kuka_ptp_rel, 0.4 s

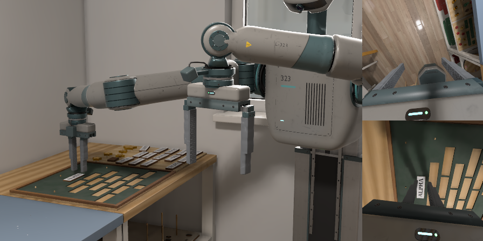R joints 86 24 100 88 -86 -82 58, 356 -761 44, 0 0 -100, -16 99 0, 33. L joints 103 18 -90 70 100 -98 53, 709 92 272, 0 0 -100, 0 -100 0, 128. Torso joints 673. Camera 1658 752 572, -77 -61 -18, -62 78 0

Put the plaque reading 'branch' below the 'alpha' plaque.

R: PTP_REL {A1 0.43, A2 6.74, A3 0.74, A4 8.61, A5 0.84, A6 0.12, A7 7.92}
